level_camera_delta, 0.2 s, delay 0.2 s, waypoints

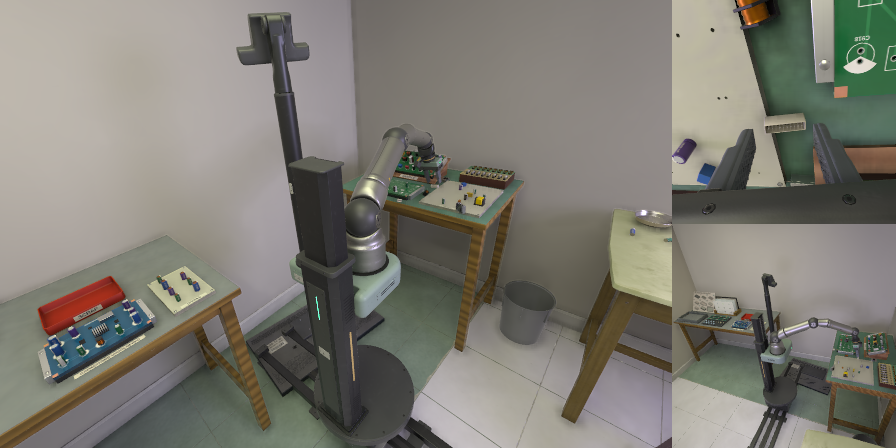R 454 570 1455, 30 95 9, -69 14 71, 50. Base. Camera 607, -4 47 88, 100 8 0

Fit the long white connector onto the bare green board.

R504502502501500499499 B500501500
